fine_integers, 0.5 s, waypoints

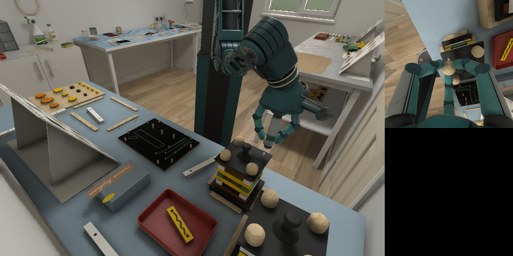R 469 187 189, 1 1 -100, 30 -96 0, 22, tips 0 -19 151, 17 10 152, -17 10 151. Base. Camera 900 75 501, -80 -16 -58, -23 97 3
46911,18725,18908,-31004,-4700,-208,2187,0,-1935,15138,1664,961,15157,-1659,958,15135,0,0,0

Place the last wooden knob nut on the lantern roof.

46690,18577,17742,-30966,-5323,30,733,0,-1217,14755,617,391,14680,-625,396,14662,19,-4,4
